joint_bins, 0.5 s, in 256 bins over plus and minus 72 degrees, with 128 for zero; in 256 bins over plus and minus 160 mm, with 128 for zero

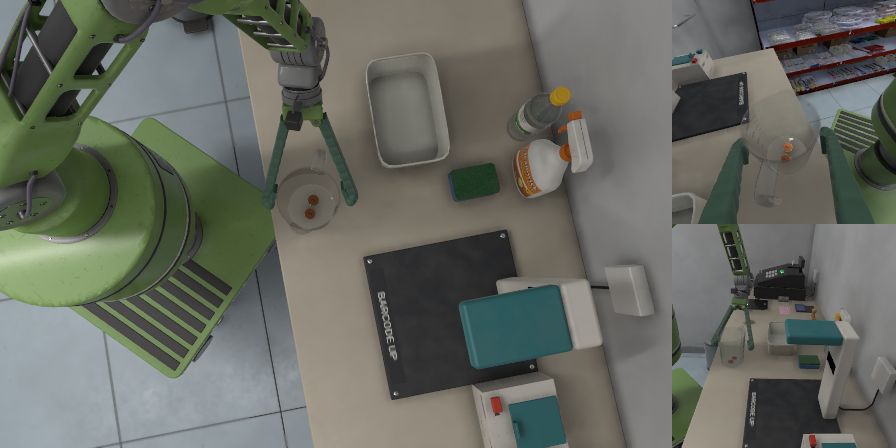R joints 25 45 119 -51 53 -17, 309 -334 78, -57 -42 -71, -60 80 0, 140. Torso joints 116. Camera 217 -460 1123, 8 5 -100, 56 -83 0

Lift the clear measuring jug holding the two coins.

128 128 128 128 128 128 182 128
